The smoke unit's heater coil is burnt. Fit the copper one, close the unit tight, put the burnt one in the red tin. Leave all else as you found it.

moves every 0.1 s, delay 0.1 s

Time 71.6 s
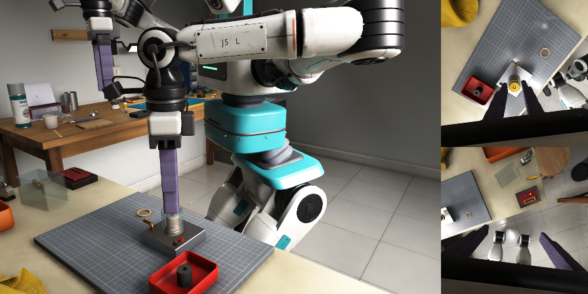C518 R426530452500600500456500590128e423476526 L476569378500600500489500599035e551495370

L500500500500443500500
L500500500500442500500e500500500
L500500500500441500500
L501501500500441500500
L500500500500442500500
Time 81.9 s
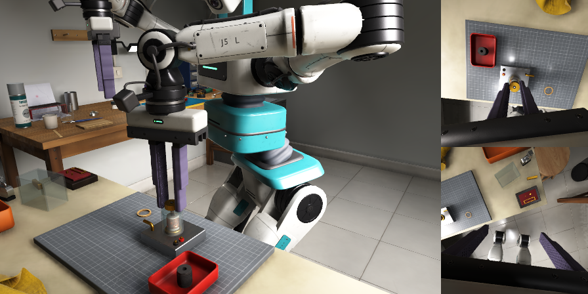C518 R426530452500600500456500590128e423475526 L477569378500600500412500547025e551494370

L500500499500558500500
L500500499500554500510
L500500500500534500509
L500500500500513500500
hold
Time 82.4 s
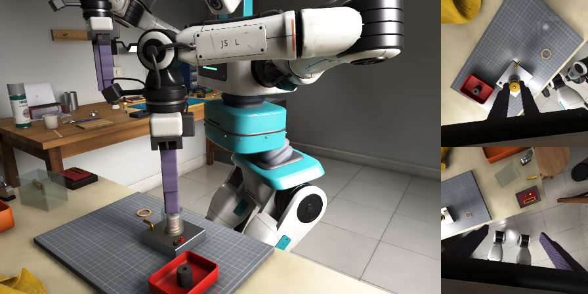C518 R426530452500600500456500590128e423476526 L477569378500600500487500599028e551495370

hold
hold
hold
hold
L500500500500475500500
L500500500500450500500
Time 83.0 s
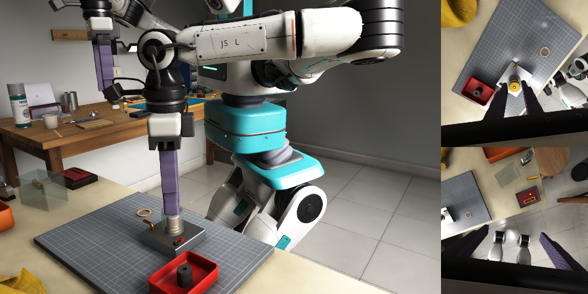C518 R426530452500600500456500590128e423476526 L477569378500600500485500599034e551495370

L500500500500442500500e501500500
L500500500500442500500
L500500500500442500500
L500499500500441500500
L500500500500441500500e500499500
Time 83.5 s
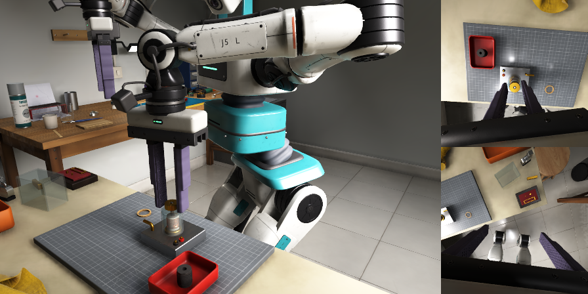C518 R426530452500600500456500590128e423476526 L477569378500600500405500530034e551494370

L500500500500442500500
L500500500500442500500
L500500500500442500500
L500500500500442500500e500500500
L500500500500442500500
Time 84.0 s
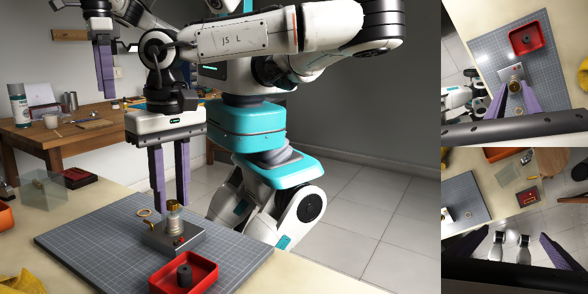C518 R426530452500600500456500590128e423475526 L477569378500600500431500427034e551493371

L500500500500441499500
L500500500500441500500
L500500500500442500500
L500500500501442500500e500500500
L500500500500441500500
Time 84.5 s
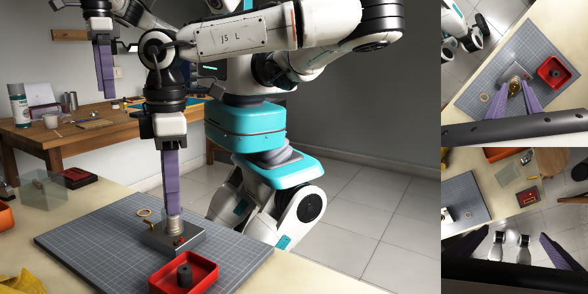C518 R426530452500600500456500590128e423475526 L476569378500600500536500407034e551491371

L500500500500441500500
L500500500500442500500
L500500500500442500500
L500500500500442500500
L500499500500446500466e500498501
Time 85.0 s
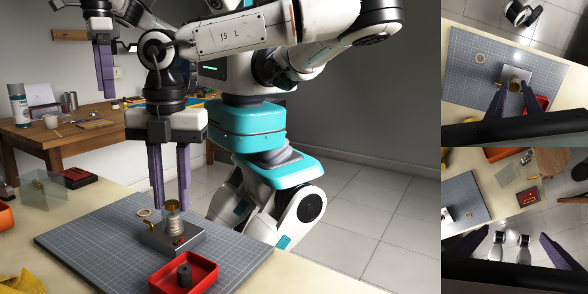C518 R426530452500600500456500590128e423475526 L477569378500600500600500493034e550489372

L500500500500467500500
L500501500500489500500
hold
L500500500500500500500
hold
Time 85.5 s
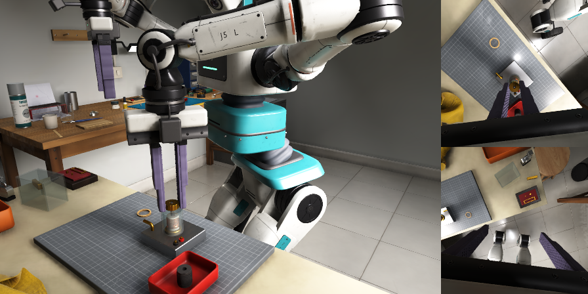C518 R426530452500600500456500590128e423476526 L476569378500600500594500533025e550488372

L500500500500504500500
L500500500500525500500
L500500500500547500500
L500500500500556500500
L500500500500558500500
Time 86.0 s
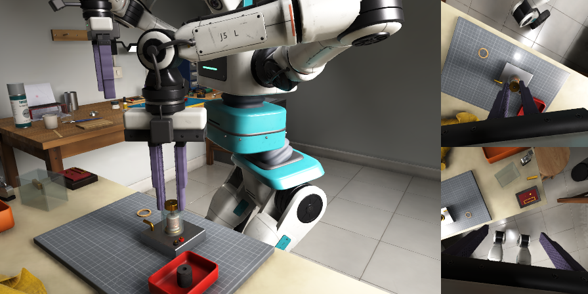C518 R426530452500600500456500590128e423476526 L476569378500600500599500485024e550488372

L500500500500559500500
L501500500500558500500e502507498
L501500500500558500500
L501500500500559500500
L501500500500558500500
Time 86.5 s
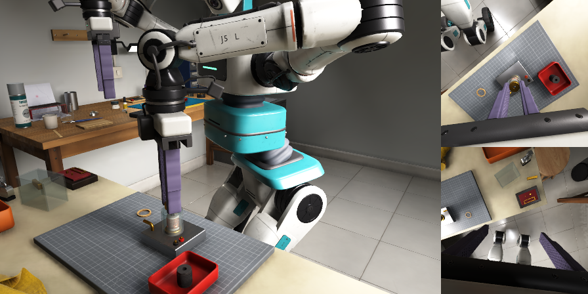C518 R426530452500600500456500590128e423476526 L476569378500600500529500404024e551491371

L501500500500558500500
L501500500500559500500e500505499
L501500500500558500500
L501500500500558500500
L501500499500558500500
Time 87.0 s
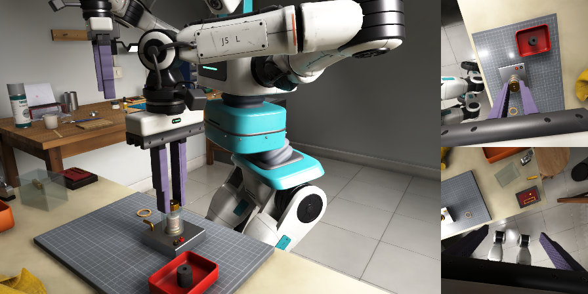C518 R426530452500600500456500590128e423476526 L476569378500600500427500432024e551493371

L501500499500558500500e500504499
L500501499499559500500
L500501499499559500500
L500502499500558500500e500504499
L500502499500558500500
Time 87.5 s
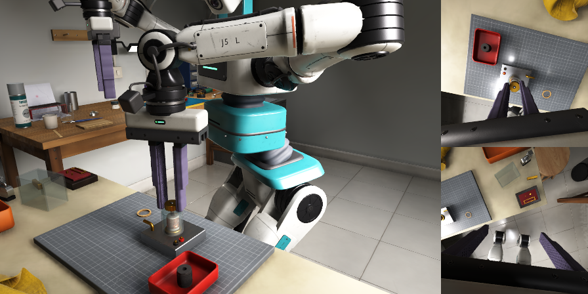C518 R426530452500600500456500590128e423476526 L476569378500600500407500537024e551494370

L500503499500557500500
L500503499500550500500
L500503499500541500500
L500503500500531500500
L500503500500523500500
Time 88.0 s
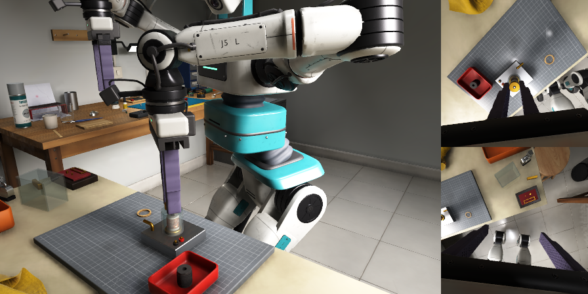C518 R426530452500600500456500590128e423476526 L477569378500600500473500596024e551495370

L500503500500513500500
L500502500500505500500
hold
hold
L500502500500501500525
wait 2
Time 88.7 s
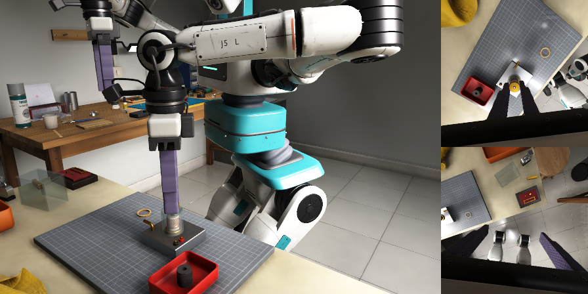C518 R426530452500600500456500590128e423476526 L476569378500600500489500599025e551495370

hold
hold
hold
L500494500
L500484500e502501500
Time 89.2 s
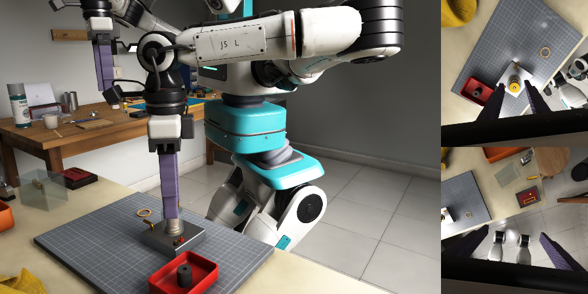C518 R426530452500600500456500590128e423476526 L477570378500600500490500599050e551495370

L500472500
L500462500
L500461500
L500468500
L500480500
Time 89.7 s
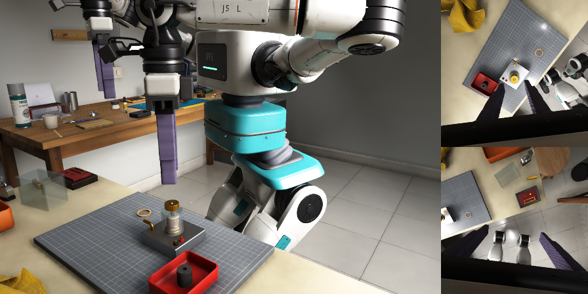C518 R426530452500600500456500590128e423476526 L477552378500600500490500599050e551492371

L500492500
hold
hold
hold
hold
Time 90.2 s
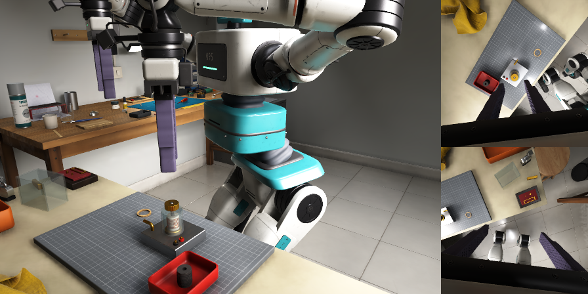C518 R426530452500600500456500590128e423476526 L477549378500600500490500599050e551490372

hold
hold
hold
hold
hold
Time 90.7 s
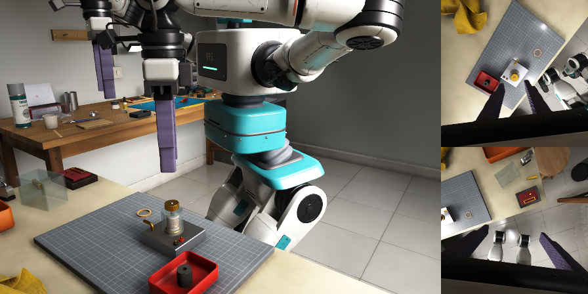C518 R426530452500600500456500590128e423476526 L477549378500600500490500599050e551490372

done
